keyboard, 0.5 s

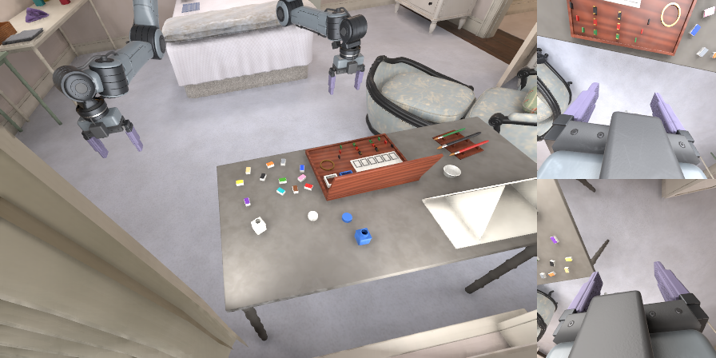R -482 472 560, 0 100 0, -98 0 -18, 94. L 248 535 907, 0 100 0, -98 0 -18, 94. Base. Camera 789, -7 75 65, 100 9 0

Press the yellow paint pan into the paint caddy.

B 12 0 -2.9
